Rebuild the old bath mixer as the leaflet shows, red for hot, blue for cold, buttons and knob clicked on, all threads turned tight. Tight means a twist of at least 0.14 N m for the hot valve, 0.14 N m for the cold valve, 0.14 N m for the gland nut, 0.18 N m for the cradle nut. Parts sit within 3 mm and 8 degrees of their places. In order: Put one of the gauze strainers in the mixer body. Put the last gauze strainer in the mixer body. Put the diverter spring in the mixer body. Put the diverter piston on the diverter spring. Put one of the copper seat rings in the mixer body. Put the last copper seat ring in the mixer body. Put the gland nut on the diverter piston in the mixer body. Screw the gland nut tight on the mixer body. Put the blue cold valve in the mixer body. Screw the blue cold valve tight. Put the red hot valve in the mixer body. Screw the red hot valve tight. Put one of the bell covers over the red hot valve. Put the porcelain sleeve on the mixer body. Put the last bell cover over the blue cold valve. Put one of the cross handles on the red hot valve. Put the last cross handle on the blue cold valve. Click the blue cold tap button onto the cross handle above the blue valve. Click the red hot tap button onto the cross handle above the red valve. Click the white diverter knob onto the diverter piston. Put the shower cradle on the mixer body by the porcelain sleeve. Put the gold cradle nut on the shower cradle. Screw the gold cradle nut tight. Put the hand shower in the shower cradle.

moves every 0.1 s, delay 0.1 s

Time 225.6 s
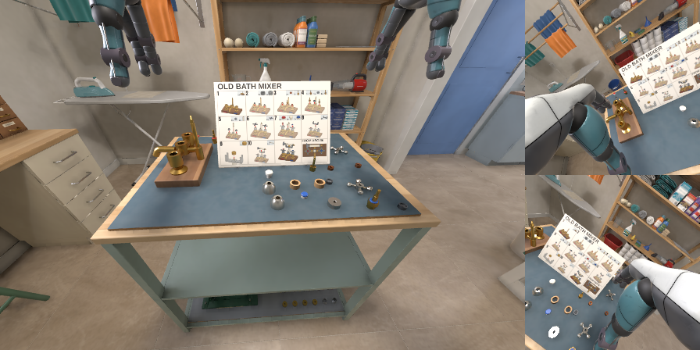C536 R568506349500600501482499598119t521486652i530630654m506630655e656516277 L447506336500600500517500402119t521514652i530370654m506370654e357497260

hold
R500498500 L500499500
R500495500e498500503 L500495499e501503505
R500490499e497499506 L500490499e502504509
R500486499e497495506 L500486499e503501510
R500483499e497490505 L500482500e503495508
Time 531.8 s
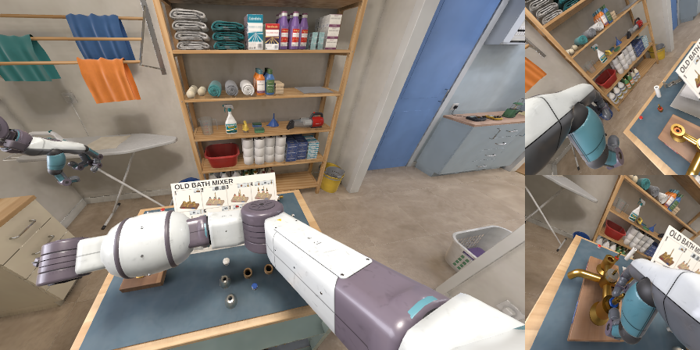C536 R391649329498600500516500599013t520534633i527578635m509556579e501596325 L346590374500600500477500403024t524472633i525411635m509446592e335568241

Rt503497500
Rt503502499m500500507
Rm500500507
R500494500t501502500m500500507
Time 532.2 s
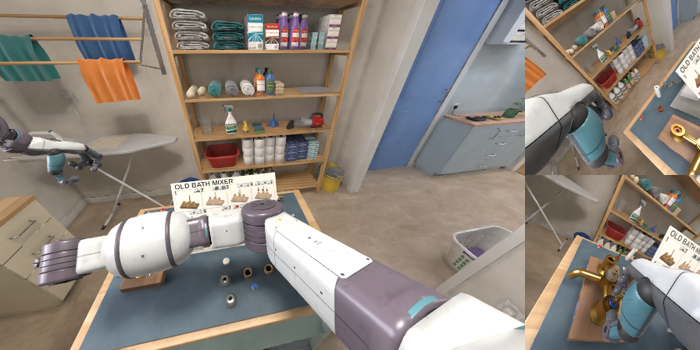C536 R391649329498600500515500599020t523530633i526585635m509555586e501596325 L346590374500600500477500403024t524472633i525411635m509446592e335568241

R501484500500499500500
R500471501500498500500e500478511
R501460501500496500500e499462517
R500450501500495500500e499446521
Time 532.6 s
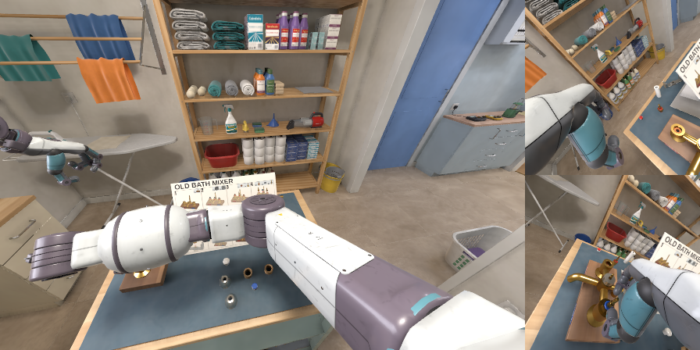C536 R392641329498600500513500599018t524531633i526585635m509555592e501593327 L346590373500600500477500403024t524472633i525411635m509446592e335568241

R501445500500494500500e500439521
R506445502499493499500e507438521
R514449505499491499500e518437522
R527458511499489500500e534450523
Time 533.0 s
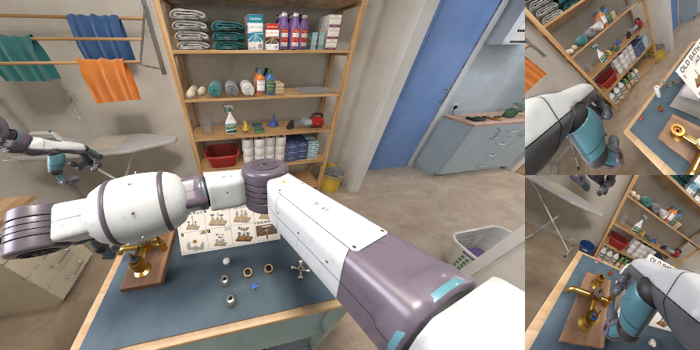C536 R393620330498600500504500600018t524531633i526585635m509555592e502570335 L346590374500600500477500403024t524472633i525411635m509446592e335568241

R541470517500489500500e550470524
R551482521499490500500e561487523
R555488523499490500500e565491520
R554490523499490500500e567491515
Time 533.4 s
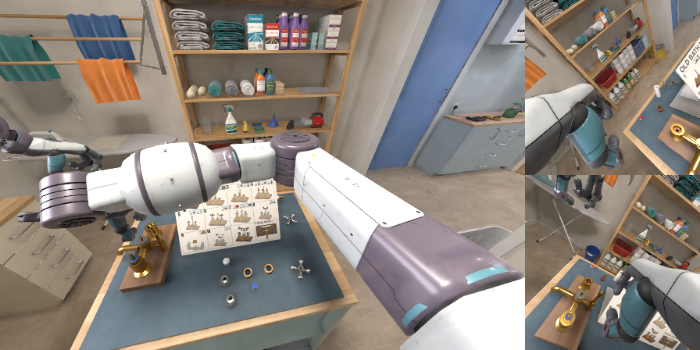C536 R410609336498600500489499599018t524531633i526585635m509555592e520556344 L346590373500600500477500403024t524472633i525411635m509446592e335568241

R554492522499491499500e568493511
R554493522500491499500e568495507
R554494522500491500500e569495503
R554495522500492500500e570499498
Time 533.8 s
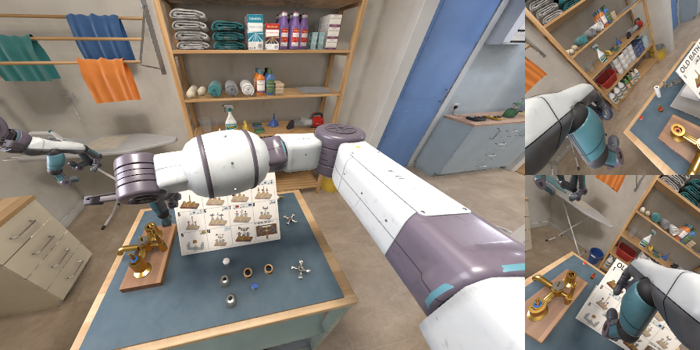C536 R432606345498600501476499597018t524531633i526585635m509555592e548553349 L346590373500600500477501403024t524472633i525411635m509446592e335568241

R555495521499492500500e569506494
R556496520499492499500e569506490
R556497518499492499500e568502487
R555494517500493500500e567496482
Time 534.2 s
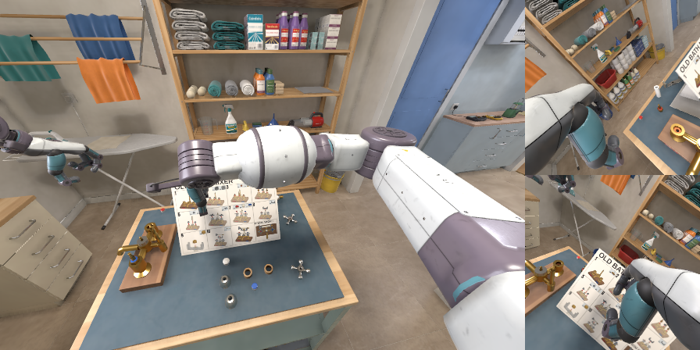C536 R454604353499600500464500593018t524531633i526585635m509555592e576554347 L346590373500600500477500403024t524472633i525411635m509446592e335568241

R556495514500493500500e566496478
R557496512500494500500e565496475
R557495511500494500500e563496471
R557495510499495500500e561495467
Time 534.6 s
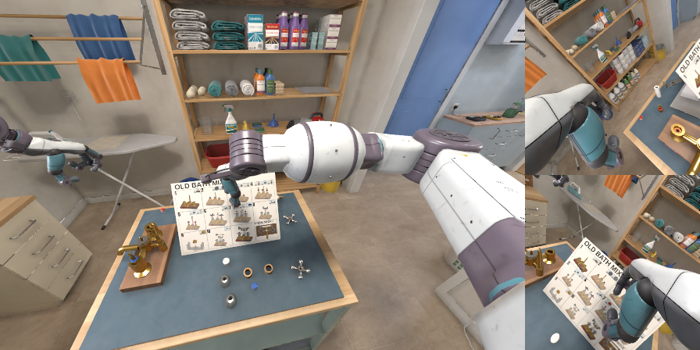C536 R477602358499600500456499590018t524531633i526585635m509555592e603552338 L346590374500600500477501403024t524472633i525411635m509446592e335568241

R557494508499495500500e559495464
R558496505499495500500e557495461
R558496503500496500500e554496458
R558494503500497500500e551494454
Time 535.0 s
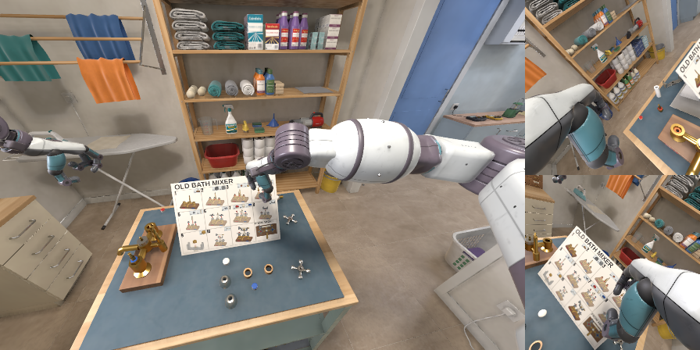C536 R500600361498600500449499586018t524531633i526585635m509555592e627551323 L346590373500600500477500403024t524472633i525411635m509446592e335568240

R558494501500497500500e548494451
R558496498499497500500e545495449
R558497496499497500500e541496448
R557494495e538495446
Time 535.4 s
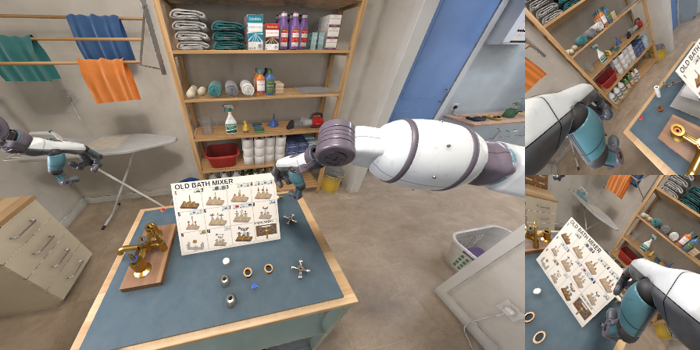C536 R524598361498600500445499584018t524531633i526585635m509555592e647549304 L346590374500600500477500403024t524472633i525411635m509446592e335568241

R558494495500499499500e534494445
R558495494500499499500
R558496493
R558496493499498500500
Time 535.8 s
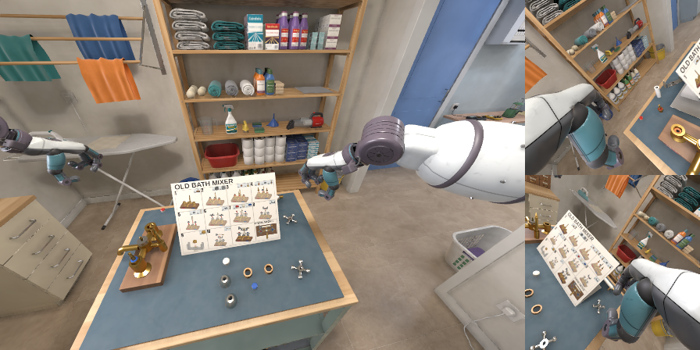C536 R547596358499600501443499582018t524531633i526585635m509555592e661547281 L346590374500600500477501403024t524472633i525411635m509446592e335568241

R558495494
R555495494
R550496494500499500500
R542497495
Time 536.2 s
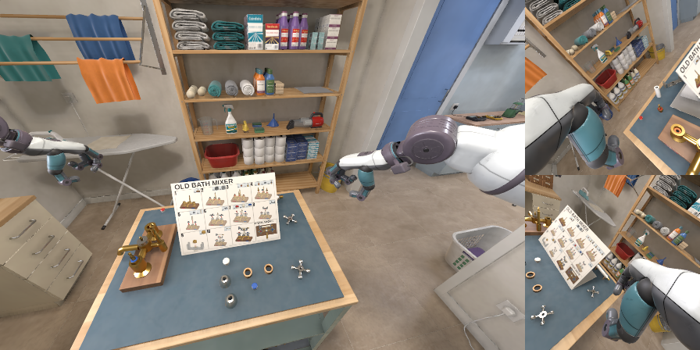C536 R568594355498600500442499581018t524531633i526585635m509555592e669545258 L346590374500600500477501403024t524472633i525411635m509446592e335568241

R534497497499499499500
R524498498
R514499499
R507500499500500500500
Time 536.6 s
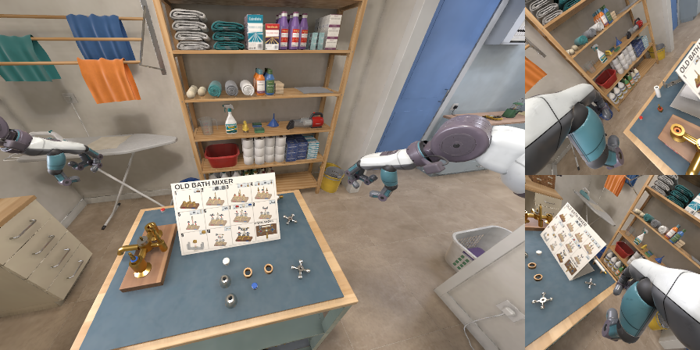C536 R583593353498600500441499581018t524531633i526585635m509555592e671543246 L346590374500600500477501403024t524472633i525411635m509446592e335568241

hold
R501500500
hold
hold
hold
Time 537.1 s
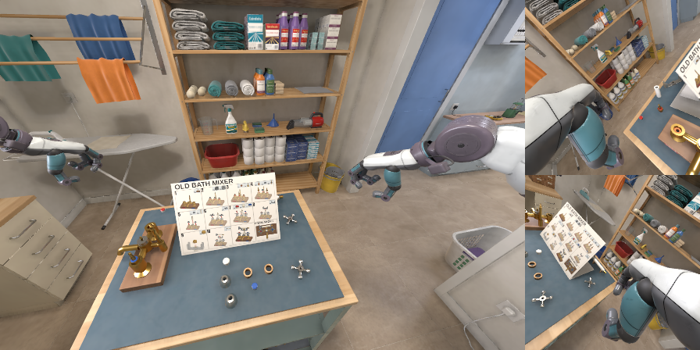C536 R584593353498600500441499581018t524531633i526585635m509555592e672543244 L346590374500600500477500403024t524472633i525411635m509446592e335568241

Le498493498
Le496486496
Le496482495
Le496482496
Le496481495
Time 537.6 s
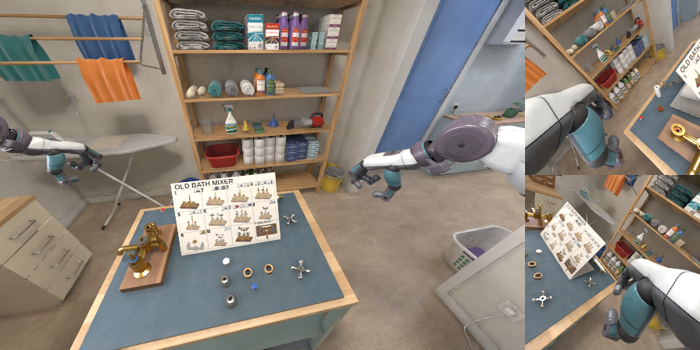C536 R584593353498600500441499581018t524531633i526585635m509555592e672543244 L346590374500600500477500403024t524472633i525411635m509446592e334564240

Le497484496
Le498485497
Le498485497
Le498485497
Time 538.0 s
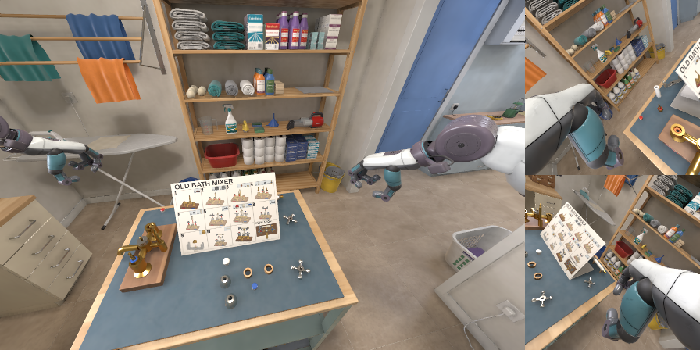C536 R584593353498600500441499581018t524531633i526585635m509555592e672543244 L346590374500600500477500403024t524472633i525411635m509446592e332557238

Le498486498
Le499487498
hold
hold
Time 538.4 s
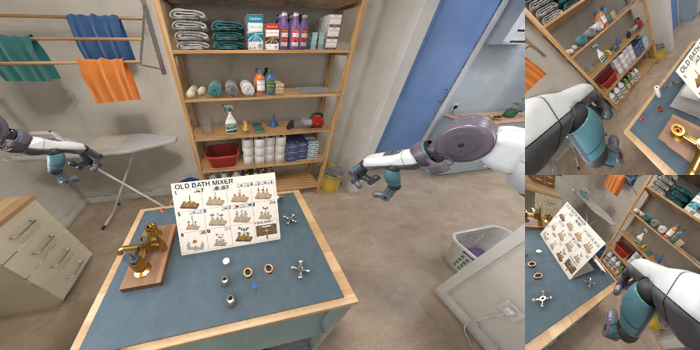C536 R584593353498600500441499581018t524531633i526585635m509555592e672543244 L346590374500600500477500403024t524472633i525411635m509446592e332552237

hold
hold
hold
L506507503500501500500t500498500i500502500
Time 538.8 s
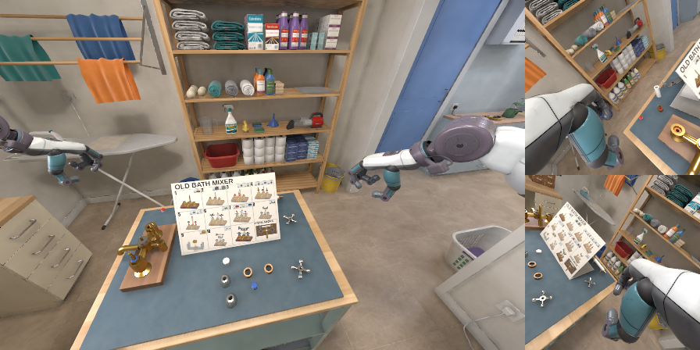C536 R584593353498600500441499581018t524531633i526585635m509555592e672543244 L346590374500600500477500403024t524472633i525411635m509446592e332551237

L513515507500503500500t500497499i500503499m500500499
L521525512500504500500t500499500i500501500m500500501
L525530515500505500500t500498499i500503499m499500500
L529537517500506500500t501493498i501507498m500500497
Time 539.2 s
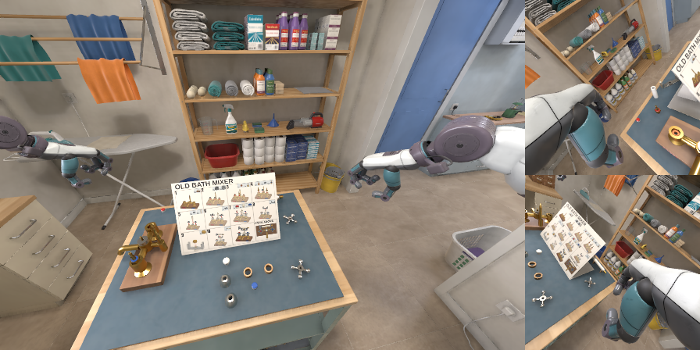C536 R584593354498600500441499581018t524531633i526585635m509555592e672543244 L352597377500600500473500404021t524471633i525413635m509446593e332553240

L531538518500506500500t501500500i500501500m500499500e506512521
L533540518500507500500t500502501i500498501m500500501e507512522
L533538519501507500500i499496502
L532538519501506500500
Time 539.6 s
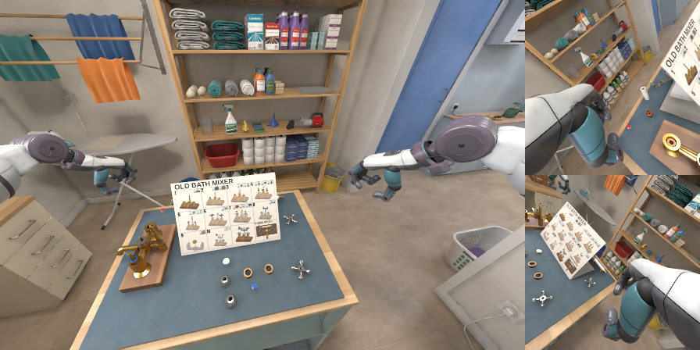C536 R584593353498600500441499581018t524531633i526585635m509555592e672543244 L364612384500600500464500407019t525469633i525414635m508446592e335558248

L533540518500506500500
L533541518500507500500
L533539519501507500500
L532539518501507500500e516517525
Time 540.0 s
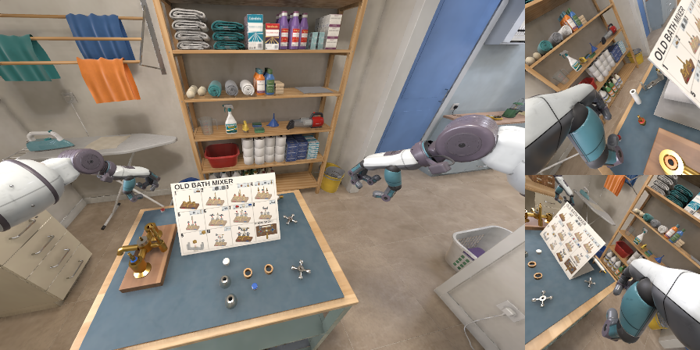C536 R584592353498600500441499581018t524531633i526585635m509555592e672543244 L378628391500600500456500410020t524470633i525414635m508446593e340565258

L531540517500506500500e517517525
L528538516500505500500e516517522
L524538512500504500500e515519519
L515531508501503500500e511515511
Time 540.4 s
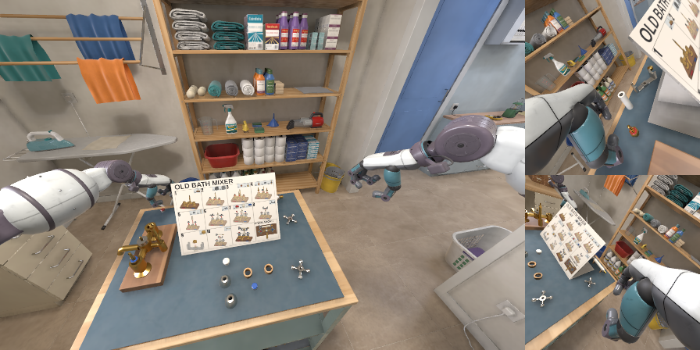C536 R584593353498600500441499581018t524531633i526585635m509555592e672543244 L390645398500600499449499414020t524470633i525414635m508446593e347573268

L507522505e507510506
L502518500
L501512499
hold
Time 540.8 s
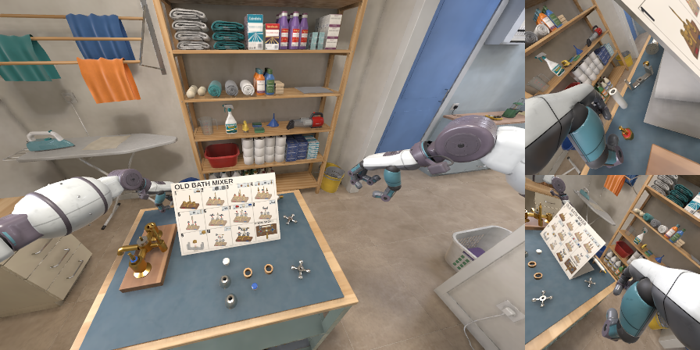C536 R584593353498600500441499581018t524531633i526585635m509555592e672543244 L393654400500600500447500415020t524470633i525414635m508446593e351578272

R500500500
hold
L500501500
hold
L502504499
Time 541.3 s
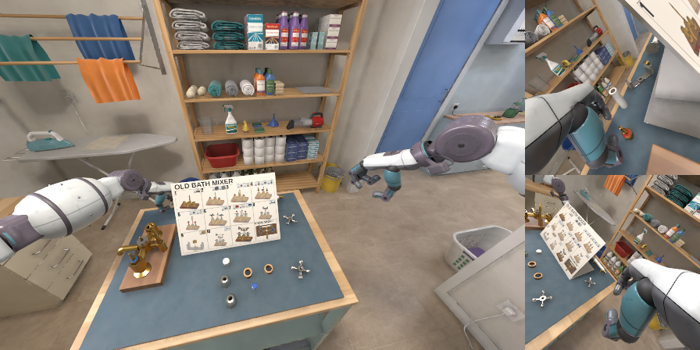C536 R584593353498600500441499581018t524531633i526585635m509555592e672543244 L393654400500600500447500415020t524470633i525414635m508446593e351578272

L505510498
L507521497
L506532498
L504534499
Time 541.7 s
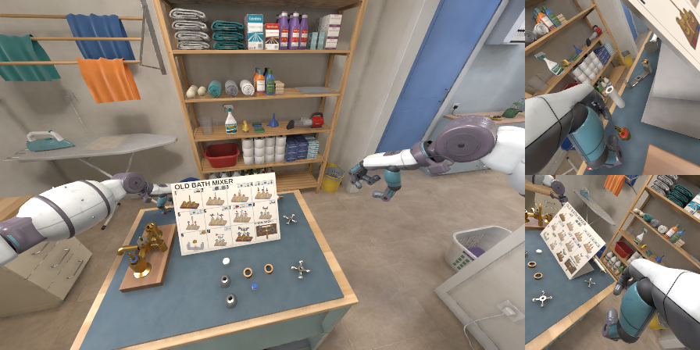C536 R584593353498600500441499581018t524531633i526585635m509555592e672543244 L394658400500600500447500415020t524470633i525414635m508446593e351580272

L502527499
L500516500i500501500
L500510500t500497500i500503499m500500499
L501506499t500499500i500502500m501500500
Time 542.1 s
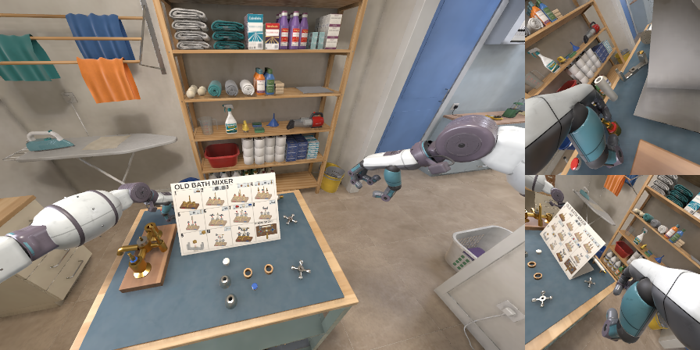C536 R584593353498600500441499581018t524531633i526585635m509555592e672543243 L395669399500600500447500415020t524470633i525414635m508446593e354585272

Lt500498500
Lt500496499i500504499m500500498
Lt500499500i500499500m499500500
Lt500498500i500503500
Lt500502501i501505501
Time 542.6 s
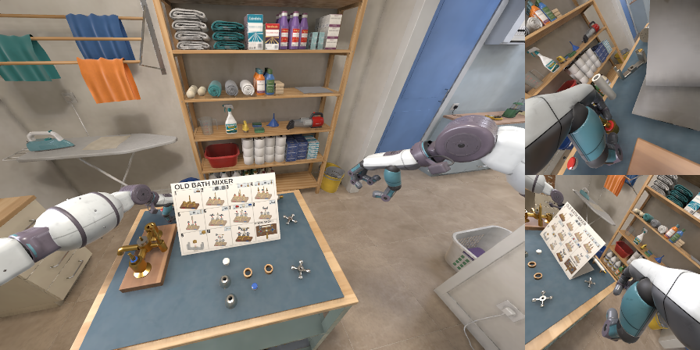C536 R584593353498600500441499581018t524531633i526585635m509555592e672543244 L395671399500600500447500415015t524467633i526417635m509446592e354586272

Li501509500m500500501
Lt499500500i500501500
Lt500495499i500501499m501500499
Lt501492498i501502498m501500496
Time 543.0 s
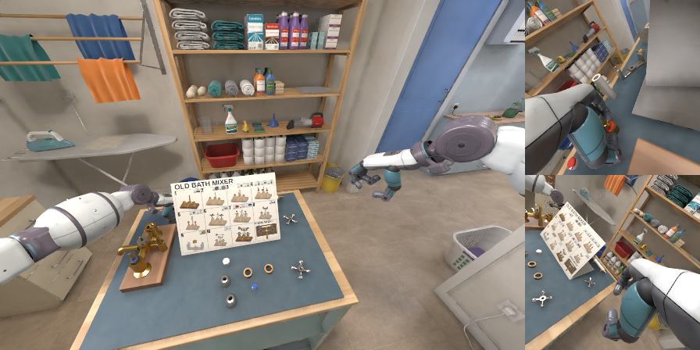C536 R584593353498600500441499581018t524531633i526585635m509555592e672543244 L396671399500600500447500415014t524468634i526423635m508446593e354586272

Lt501492497i501505497
Lm500500496
Lt500494498i501507497m500500496
Lm500500496
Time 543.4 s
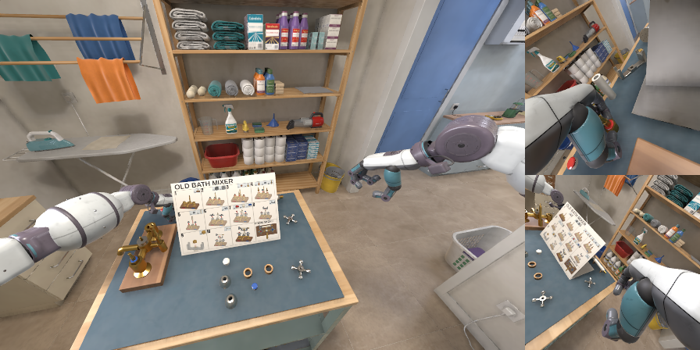C536 R584593353498600500441499581018t524531633i526585635m509555592e672543244 L396671399500600500447500415009t525464632i526422634m509446589e354586272

Lt500494499i501507498m500500496
Lt500493498m500500496
Li501507498m500500496
L500499500t500492497i501508497m500500496
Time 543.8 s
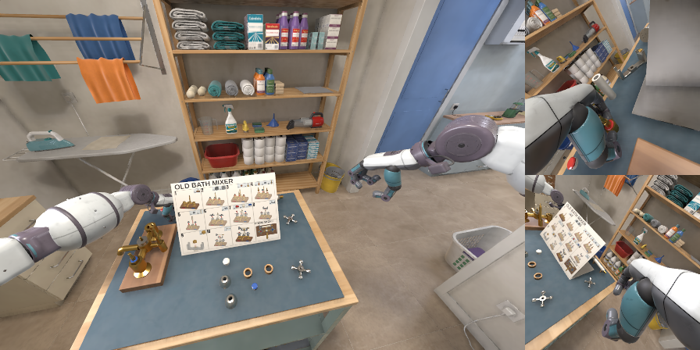C536 R584593353498600500441499581018t524531633i526585635m509555592e672543244 L396671399500600500447500415009t524464633i526422635m509446584e354586272

L500496500m500499497e499495501
L500492500e498493501
L499485501e496491500
L500482499
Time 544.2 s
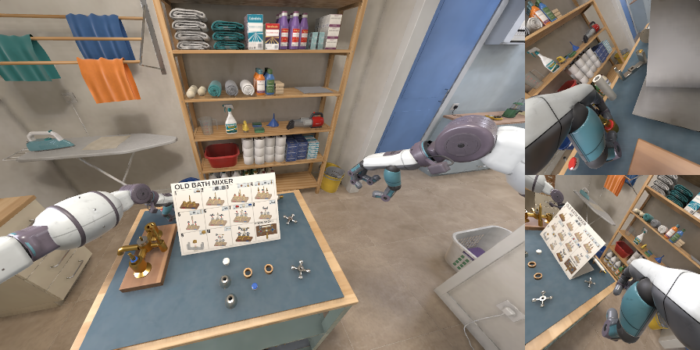C536 R584593353498600500441499581018t524531633i526585635m509555592e672543244 L396669399500600500447501415009t524463633i526422635m509445579e354585273

L500480499
L500481501
hold
L500501500
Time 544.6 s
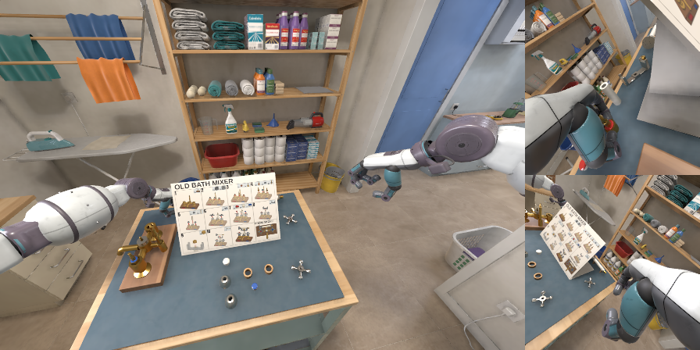C536 R584592353498600500441499581018t524531633i526585635m509555592e672543244 L395661399500600501447501415009t524463633i526422635m509445579e352581272

hold
hold
hold
hold
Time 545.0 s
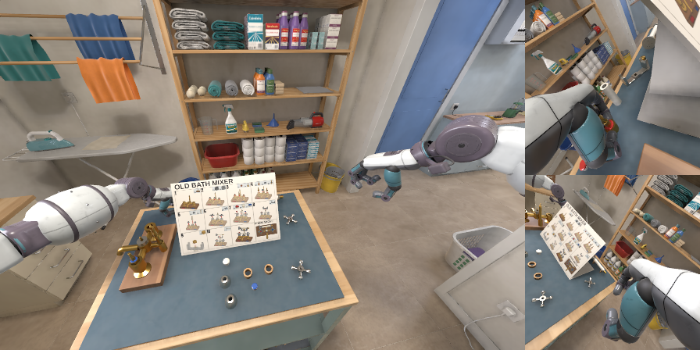C536 R584593353498600500441499581018t524531633i526585635m509555592e672543243 L395662399500600500447500415009t524463633i526422635m509445579e352582272

hold
L501500500e500495502
Le498486505
Le497479507
